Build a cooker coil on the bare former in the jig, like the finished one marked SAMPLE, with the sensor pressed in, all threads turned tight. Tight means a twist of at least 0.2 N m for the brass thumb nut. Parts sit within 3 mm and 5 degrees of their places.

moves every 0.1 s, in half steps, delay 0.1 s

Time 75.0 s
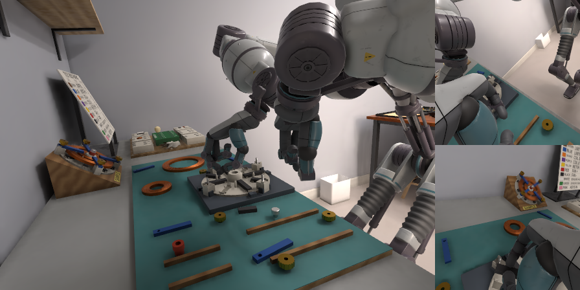C514 R502557404483594469412500548000t524542633i527571636m509555579e519463511 L539548363500600500499500400011t524464633i526420636m509446592e639493301

hold
R500500500502500500500
R502504498502500500500
R502520498500502500500
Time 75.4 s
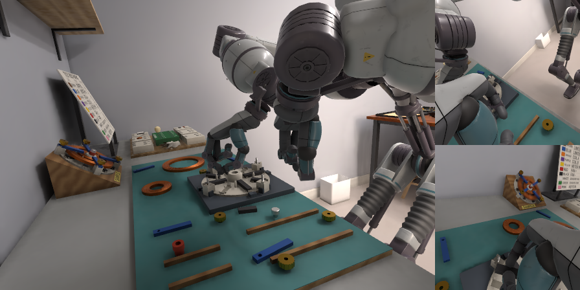C514 R502557404483594470413500549000t524542633i527571636m509555579e519463510 L539548363500600500499500400011t524464633i526420636m509446592e639493301

R501540496498504500500e495522483
R502554498498504500500e493528483
R502552498e493532483
R500540500498502502500e494526489
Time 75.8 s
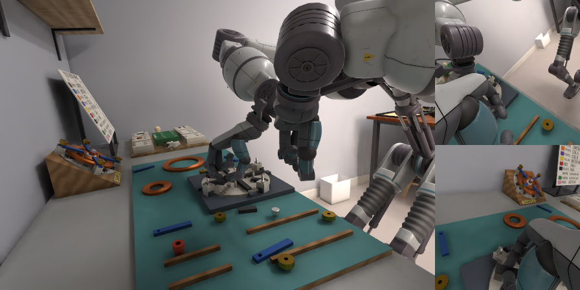C514 R502567403483594470414500550000t524542633i527571636m509555579e518469507 L539548363500600500499500400011t524464633i526420636m509446592e639493301

R500524502e497512494
R502510500
hold
R500502500
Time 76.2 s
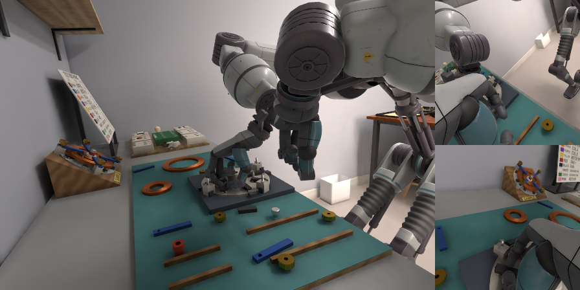C514 R502570403481593469414500551000t524542633i527571636m509555579e517471506 L539548363500600500499500400011t524464633i526420636m509446592e639493301

hold
Rt501505498i501494497 Lt500498500i500502500
Rt500502499i500498499 Lt500499499i500502499
Rt500499500i500501500 Lt501497499i501504498m500500498
Lt500498500i500501500m500500501
Rt500499500i500501500 Lt500499500i500502500m499500500
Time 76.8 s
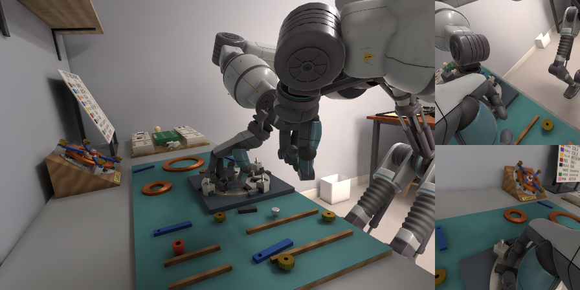C514 R502570403481593469414500551002t524541633i527572636m509555579e517471506 L539548363500600500499500400007t524462632i526423634m509446592e639493301

Rt500499500i500501500 Lt500497499i500504499m500500497
Rt500497500i499503500 Lt500501500i500499500m500500501
Rt500492501i499509499m500499504 Lt500500501
Rt500491501i499507499m500500507
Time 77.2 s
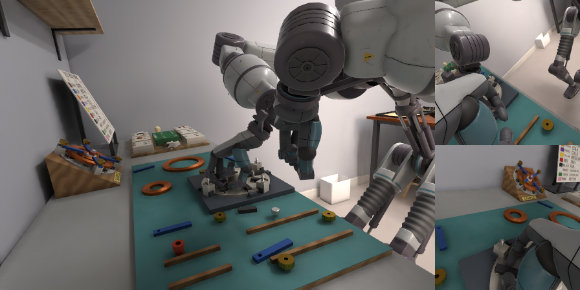C514 R502570403481593469414500551007t524538633i526576636m509555580e517471506 L539548363500600500499500400006t524461633i526423635m509446592e639493301

Rt500492500m500500507
Rm500500508
Rm500500507
R502500500 L496500501
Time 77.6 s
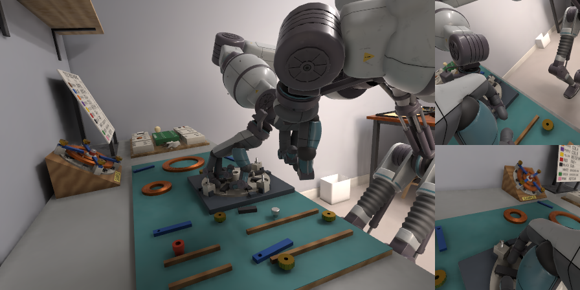C514 R502570403482593469414500551014t526533633i526580635m509554590e517471506 L539548363500600500499500400007t524461633i526422635m509446593e639493301

R502482500t498499499 L483500505502500498500
R501458504502498500500 L462500512503500493500
R497426519506500497500t499502500e511450531 L431500522506498487500
R492406540509500494500t500504500e516434548 L404502530509498478500e379496540
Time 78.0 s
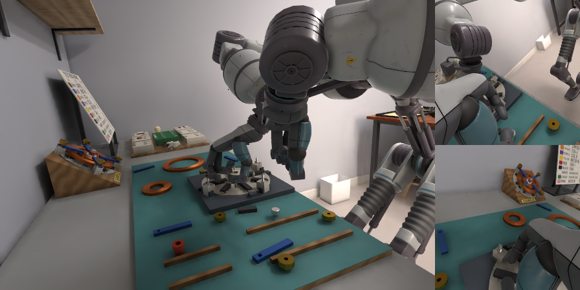C514 R502562405483594470414500551015t524532632i526580635m509555592e518466509 L531548365505600503500503400007t524461633i526422635m509446593e629493304

R492412572511500494500t500504500e517438576 L387506537510498472500e354500559
R491438605513500492500t500503501e517454601 L381512538511498470500e346512576
R490468625516500489500e516470611 L385524537512498472500e356524585
R489486632518500489500e516482611 L398532533510498476500e374528586
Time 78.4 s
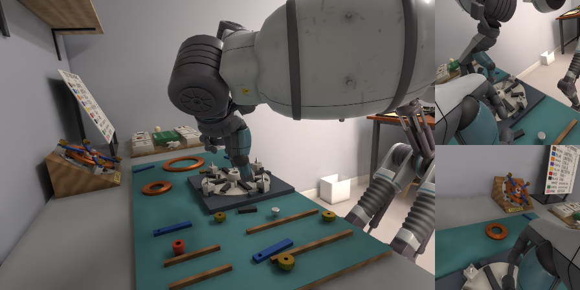C514 R501548424487597479414500551011t524536633i526580635m509555592e522455528 L509550373526596512502511401007t524461633i526422635m509446593e599496319

R489498632518500489500e518494610 L433538521505498483500
R491500631516500489500e514528621 L465538510503498491500
R494500633517500491500 L490524502500500498500
R492498633517500491500
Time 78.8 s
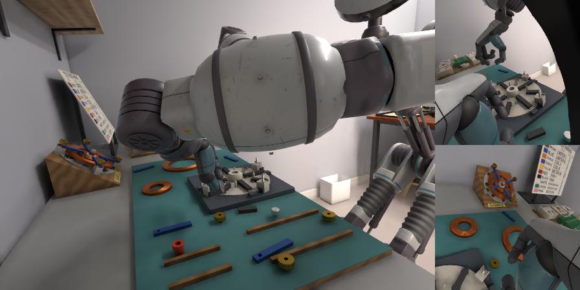C514 R500548452495599490414500551011t524536633i526580635m509555592e526459553 L499557377534593515504515401007t524461633i526422635m509446593e587501329

R491498629515500491500e538510607
R491500619513500492500e537526603
R493500590510500496500e528540585
R494504562508500497500e518538558
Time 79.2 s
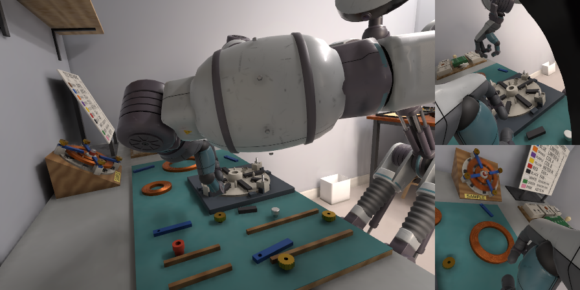C514 R499547477499600498414500551011t524536633i526580635m509555592e534465575 L500556377533593514504514401007t524461633i526422635m509446593e587501329

R497502529e509518527 L498502498
R499500508e503502506
hold
hold
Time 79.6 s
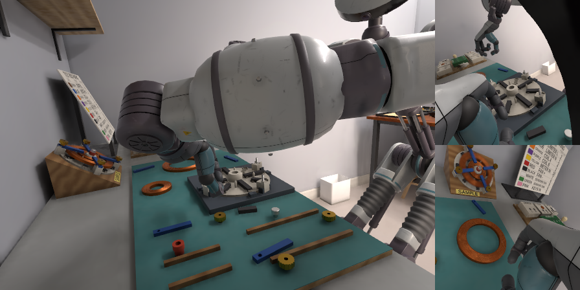C514 R498548481500600500414500550011t524536633i526580635m509555592e535467578 L499557377534593515504514401007t524461633i526422635m509446593e587501329

hold
Le498478502
Le497460505
Le495450507
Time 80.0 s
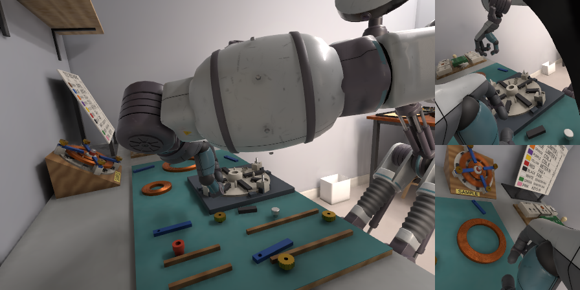C514 R498547481500600500414500551011t524536633i526580635m509555592e535466578 L499557377533593514504514401007t524461633i526422635m509446593e586496329

Le490448512
Le490448514
Re500498500 Le492448515
Re500502500 Le490454516
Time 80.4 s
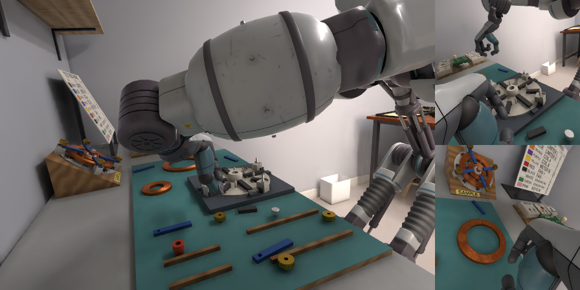C514 R498548481500600500414500551011t524536633i526580635m509555592e535466578 L499557377534593515504514401007t524461633i526422635m509446593e584486332

Le491452520
Le493460517
hold
L500498500e497486507
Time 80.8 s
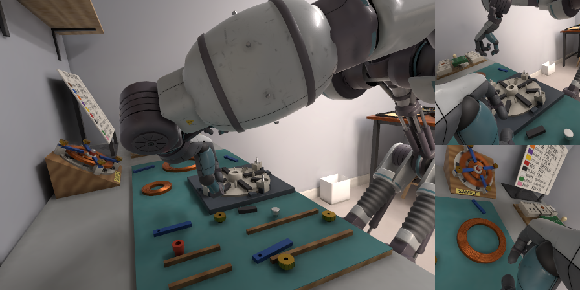C514 R498547481500600500414500550011t524536633i526580635m509555592e535466578 L499556377533593515504514401007t524461633i526422635m509446593e583478335

hold
hold
hold
hold
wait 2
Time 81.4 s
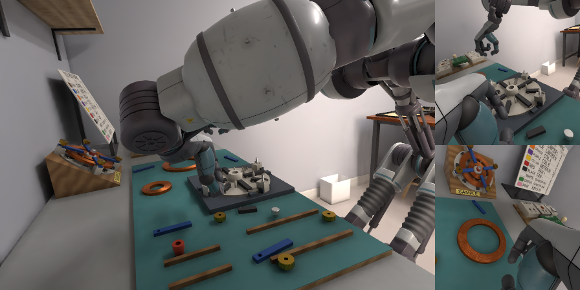C514 R498548481500600500414500551011t524536633i526580635m509555592e535466578 L499557377533593514504514401007t524461633i526422635m509446593e583478336

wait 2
L517512505500498500500e517508481
L538526510e536524460
L561544512500498498500e553542442
L567552513e561562439
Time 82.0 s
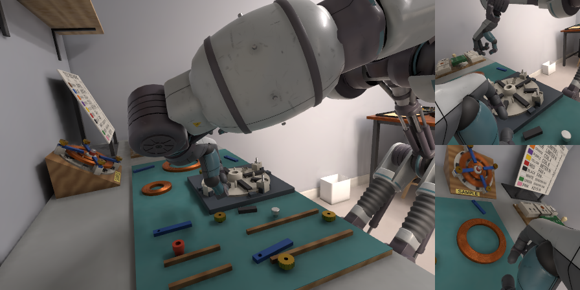C514 R498548481500600500414500551011t524536633i526580635m509555592e535466578 L504560378533593514505513401007t524461633i526422635m509446593e589482329

L550558510502498500500e549572451
L527560506e530574471
L511548504e516558485
L505534503e509540492
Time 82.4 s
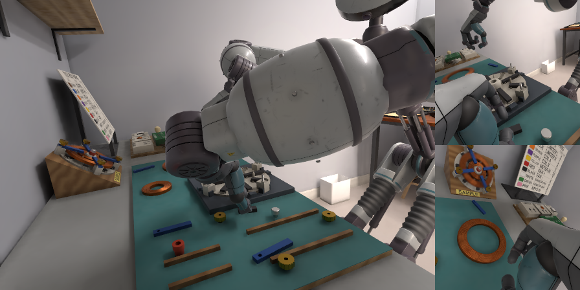C514 R498547481500600500414500550011t524536633i526580635m509555592e535466578 L514572380534593515506514401007t524461633i526422635m509446593e596496321

L500514500
hold
L500502500
hold
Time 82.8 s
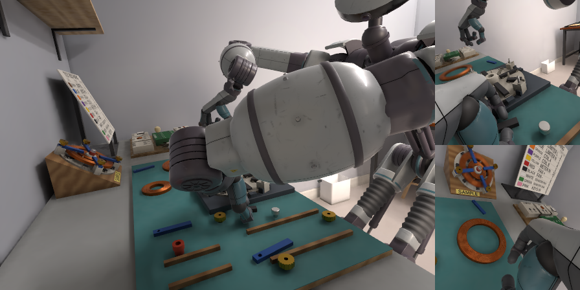C514 R498547481500600500414500551011t524536633i526580635m509555592e535466578 L514575380534593515506514401007t524461633i526422635m509446593e596498321

Li500500501
hold
Lt500496500i500503501
Lt500495500i500505500
hold
Lt500497500i501505500
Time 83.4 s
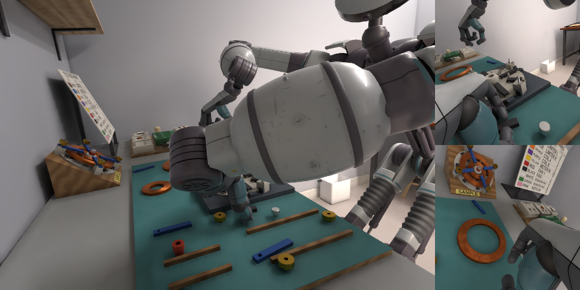C514 R498548481500600500414500551011t524536633i526580635m509555592e535466578 L514575380534593516506514401001t524457633i527426636m509446593e596498321

Lt500497500i501505500
Lt500497500i501505500
Lt500499498i500502498m500500499
Lt500497497i500505496m500500496
Lt501494496i501507495
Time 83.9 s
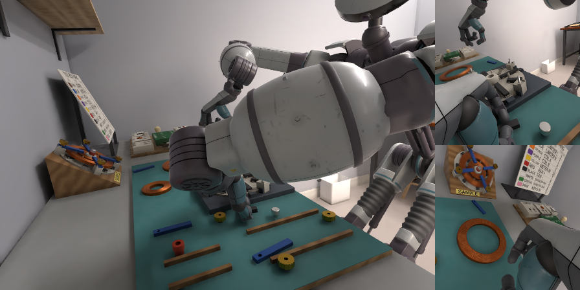C514 R498548481500600500414500551011t524536633i526580635m509555592e535466578 L514575380534593515506514401000t524456634i527427636m509446593e596498321

Lm500500496
L500492498498498500500t501493497i501507497m500500496
L500472500498496500500m500500496e516504489
L500444514498486500500t501494497i501506497m500500496
